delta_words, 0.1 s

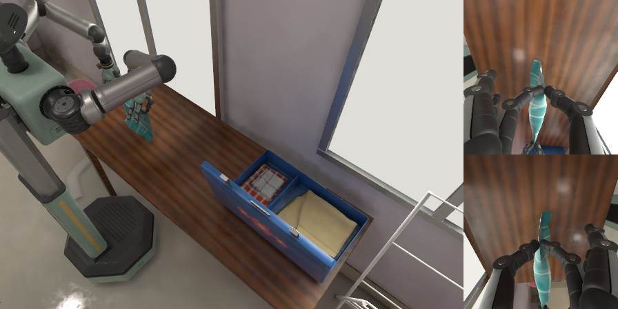R -429 1246 1203, -3 100 0, -64 -2 -77, 0, tips 0 -11 145, 23 78 145, 0 6 147, -23 86 142. L -597 1244 1352, 7 100 -7, 64 1 77, 0, tips 0 14 144, 23 -78 145, 0 -2 146, -23 -77 145. Base. Camera 1452, 0 80 60, 100 0 0

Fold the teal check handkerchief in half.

R right 9 down 14 away 11 tipnear 1t500514493i500501499m500478488r500501499 L right 9 down 13 away 11 tipnear 1 tipleft 1t500488495i500500500m500518490r500499500 B500500500
